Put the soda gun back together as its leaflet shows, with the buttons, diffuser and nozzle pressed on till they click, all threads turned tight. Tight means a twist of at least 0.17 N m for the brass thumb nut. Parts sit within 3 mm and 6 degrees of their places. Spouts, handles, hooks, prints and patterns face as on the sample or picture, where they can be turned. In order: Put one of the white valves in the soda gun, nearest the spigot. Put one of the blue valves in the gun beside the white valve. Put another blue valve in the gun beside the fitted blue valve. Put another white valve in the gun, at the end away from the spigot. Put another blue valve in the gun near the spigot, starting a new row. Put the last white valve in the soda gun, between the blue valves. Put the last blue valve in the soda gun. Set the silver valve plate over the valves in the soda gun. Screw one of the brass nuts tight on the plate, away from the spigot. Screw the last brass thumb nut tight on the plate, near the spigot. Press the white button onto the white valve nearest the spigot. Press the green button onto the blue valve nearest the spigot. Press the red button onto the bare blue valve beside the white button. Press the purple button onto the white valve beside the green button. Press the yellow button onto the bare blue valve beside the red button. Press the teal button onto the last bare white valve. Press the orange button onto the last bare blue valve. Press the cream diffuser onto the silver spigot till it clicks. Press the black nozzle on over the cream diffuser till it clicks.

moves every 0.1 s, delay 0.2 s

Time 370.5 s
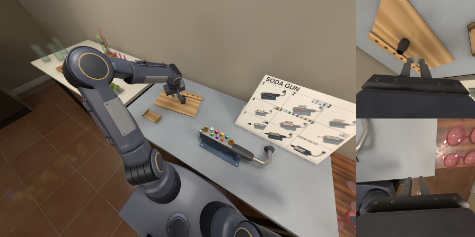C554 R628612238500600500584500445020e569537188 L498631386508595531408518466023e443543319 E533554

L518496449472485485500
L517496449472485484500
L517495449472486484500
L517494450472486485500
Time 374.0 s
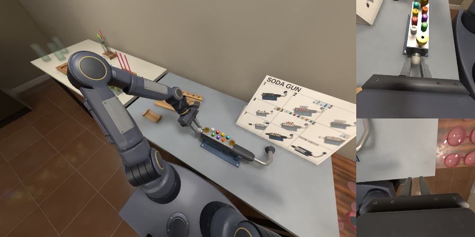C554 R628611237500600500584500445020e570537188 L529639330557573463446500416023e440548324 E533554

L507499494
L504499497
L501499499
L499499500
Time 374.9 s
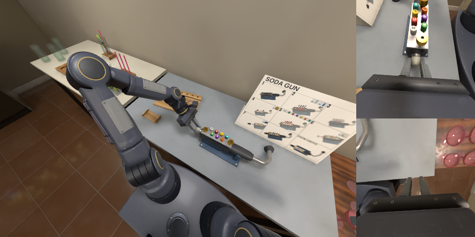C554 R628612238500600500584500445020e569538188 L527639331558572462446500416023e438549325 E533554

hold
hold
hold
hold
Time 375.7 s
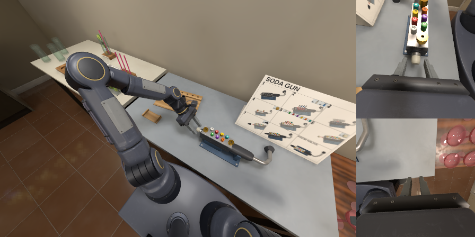C554 R628612238500600500584500445020e569537188 L526637332559572462446500416045e437548323 E533554

L488470515514501522500
L488480529517502526500
L487490544519502528500
L486498552520501529500
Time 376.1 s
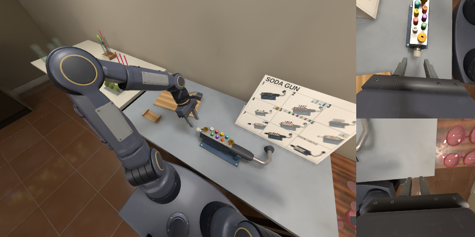C554 R628612238500600500584500445020e569538189 L521626340534591477444500417045e443539312 E533554

L487502554520501528500
L487502556520501529500
L487501556520501529500
L488500555520502529500
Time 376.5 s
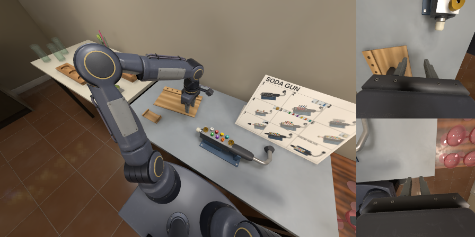C554 R628612238500600500584500445020e569538188 L515625364492600506443501418045e454543325 E533554

L488501553520502528500
L489504550519502527500e538521526
L490510540515501522500
L493518527510501515500
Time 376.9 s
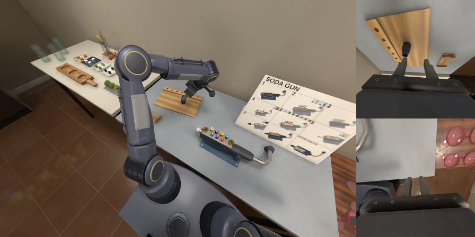C554 R628612238500600500584500445020e569538188 L510625387454582534441500419045e470551336 E533554

L495520516506501509500
L497517508503501504500
L498511503502501502500
hold
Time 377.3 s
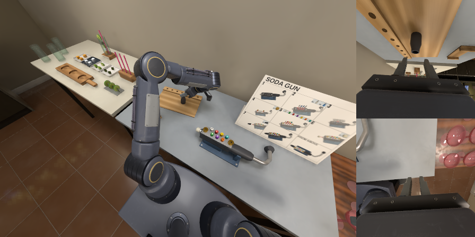C554 R627612238500600500584500445020e568538188 L509633395443570542441500420045e478557342 E533554

hold
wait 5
L499500500
hold
hold
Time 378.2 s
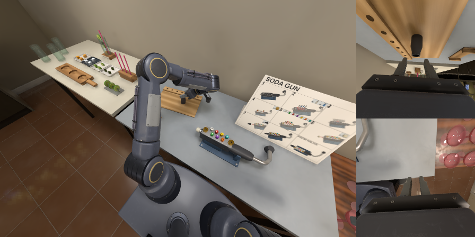C554 R627612238500600500584500445020e569538188 L508634396442569543440500420045e479557342 E533554

hold
L499505499
L499512499
L499518499
L499520500
L499520500
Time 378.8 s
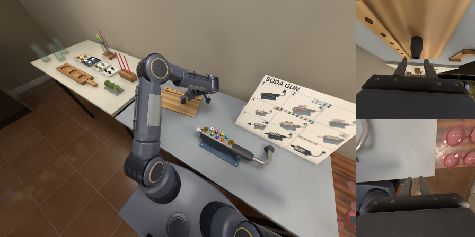C554 R627612238500600500584500445020e569538188 L508638396442569543440500420045e480559344 E533554

L499520499
L499515499
L499510500
L499504500
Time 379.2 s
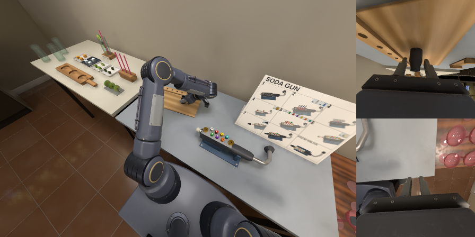C554 R627612238500600500584500445020e569538188 L508647396442569543440500420045e482563346 E533554

hold
hold
L499499499500500500460
L499499499500500500460
L499500500500500500460
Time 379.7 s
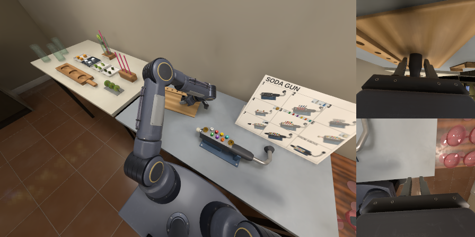C554 R627612238500600500584500445020e569538188 L508648396442569543440500420045e482564346 E533554

L499500500500500500464
hold
hold
L499496500
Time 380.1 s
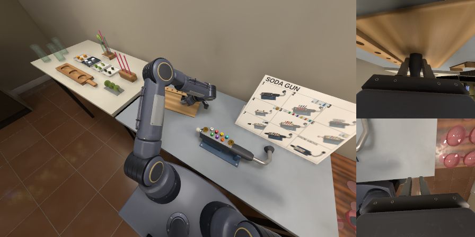C554 R627612238500600500584500445020e569538188 L508648396442569543440500420033e482564346 E533554

L499488499500500499500
L501478494496500494500e484488494
L503470486490499485500
L503469478485498478500
L505474471482499474500
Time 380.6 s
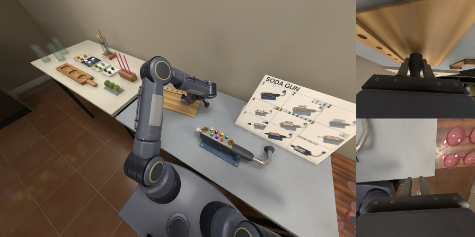C554 R627612238500600500584500445020e568537188 L509642394447575540440500420033e475558343 E533554

L506482464480499472500
L505490457480499471500
L505497452480499471500
L505502450480499471500
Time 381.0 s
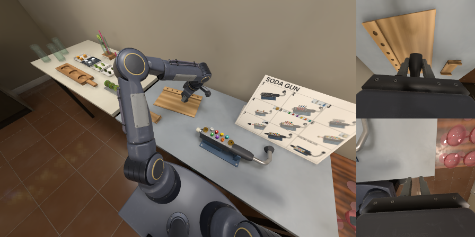C554 R627612238500600500584500445020e569538188 L511633381480597515442501419033e456549333 E533554

L505503449479499471500e463497478
L504503448479499470500
L504502449479499471500
L505502451480499472500
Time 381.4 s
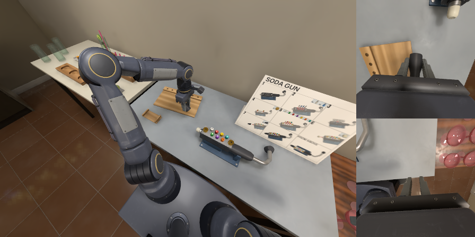C554 R628612238500600500584500445020e569537188 L513633360522597486443501418033e440547323 E533554

L507504458484499477500
L510509468490499485500
L511511478494499492500
L508510488497500496500
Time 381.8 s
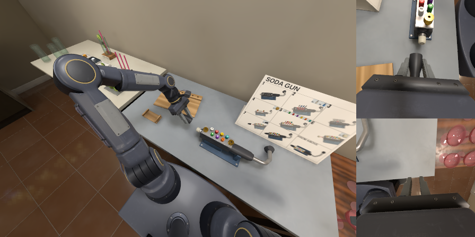C554 R628612238500600500584500445020e569537188 L516635341554576465445501416033e431550321 E533554

L505506494
L502502498
hold
L499500499
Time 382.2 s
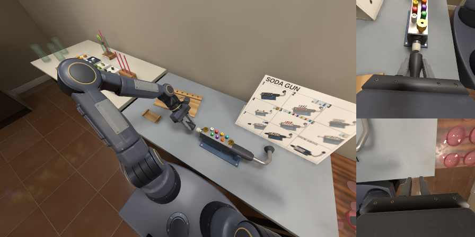C554 R628612238500600500584500445020e569537188 L519638336559572462445500416033e430553324 E533554

hold
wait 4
L503500497
L507500495
L508500495
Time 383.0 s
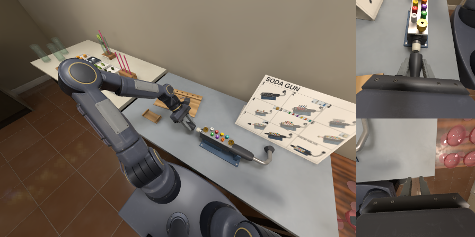C554 R628612238500600500584500445020e569537188 L519639336558572462445500416033e430553324 E533554

L507500495
L506499495
L506499496
hold
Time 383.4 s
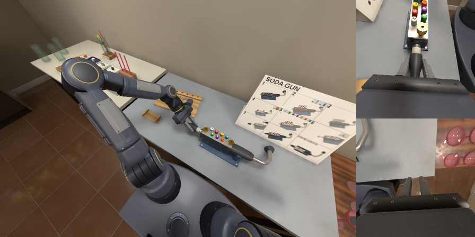C554 R628612238500600500584500445020e569537188 L523639334558572462445500416033e432553326 E533554

hold
hold
L504499496
L509499493
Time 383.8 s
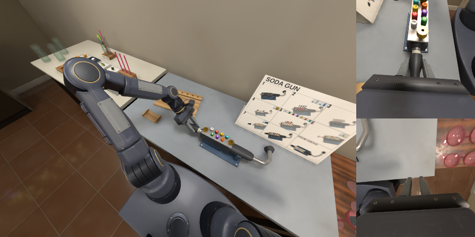C554 R628612238500600500584500445020e569537188 L524639333558572462445500416033e432553326 E533554

L513500491
L513500490
L513499490
L515500489
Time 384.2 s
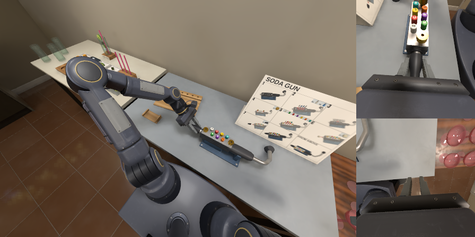C554 R628611238500600500584500445020e569537188 L528639331558572462445500416033e434553327 E533554

L515500489499500499500
hold
hold
L508500493
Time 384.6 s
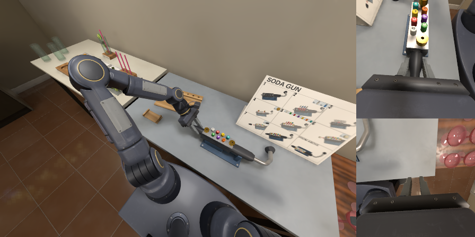C554 R628611237500600500584500445020e570537188 L530639330557573463445500416033e437552327 E533554

L504500496
L501500498
L499500500
L499500500
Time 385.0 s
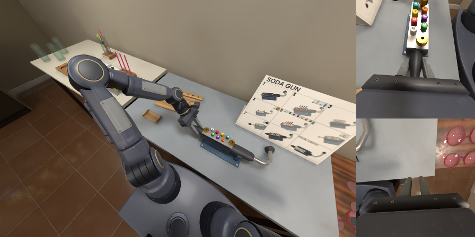C554 R628612237500600500584500445020e569537188 L528639331557573463446500416033e435552327 E533554

hold
hold
L499500500500500499527
hold
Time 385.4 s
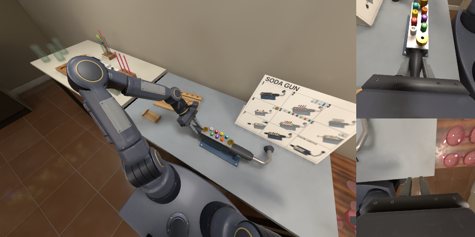C554 R628612238500600500584500445020e569538188 L528639331558572462446500416033e434553327 E533554

hold
hold
hold
L500499499
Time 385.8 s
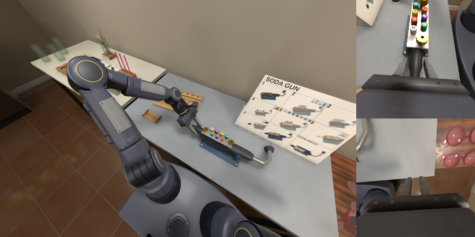C554 R628612238500600500584500445020e569537188 L528639331558572462446500416058e434553327 E533554

L498496500
L494492503
L488485506
L483477505
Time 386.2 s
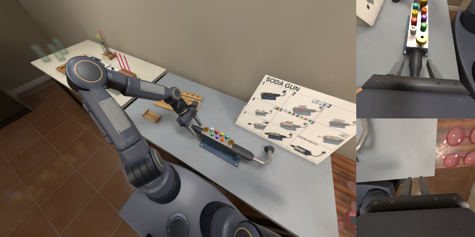C554 R628612238500600500584500445020e569537188 L527637332559572462446500416060e433552326 E533554

L480469502
L478462496
L478460491
L479462489
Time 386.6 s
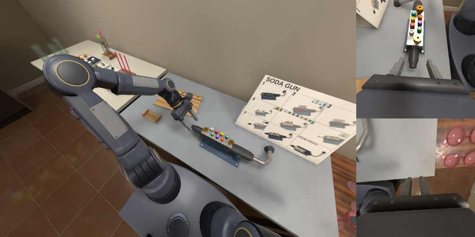C554 R628612238500600500584500445020e569537188 L518625333559572463446500416060e434543310 E533554

L483467491
L487472493e548483462
L489479494e526493477
L491485496e515497486
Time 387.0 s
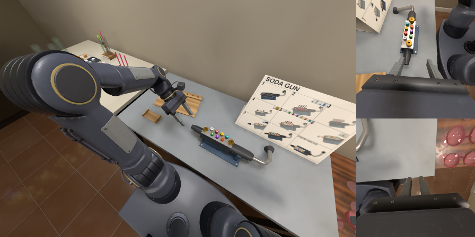C554 R627612238500600500584500445020e569538189 L510610330558572463446500416060e455530287 E533554

L495491498e508499493
hold
L499499499
hold
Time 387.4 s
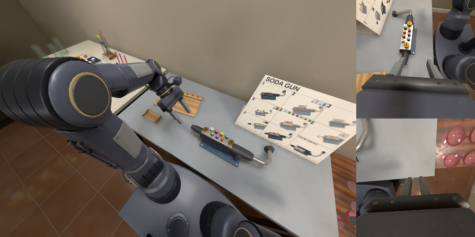C554 R628612238500600500584500445020e569538189 L509606329559572463446500416060e460529282 E533554

hold
hold
hold
hold
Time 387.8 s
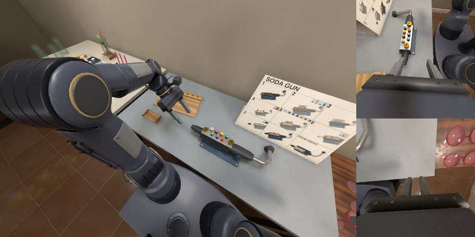C554 R628612238500600500584500445020e569538189 L508606328558572462446500416060e460529282 E533554

hold
hold
hold
hold
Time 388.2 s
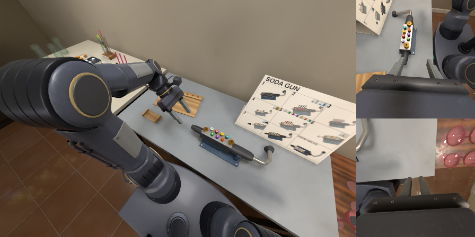C554 R628612238500600500584500445020e569538188 L508606328558572462446500416060e460529282 E533554

done
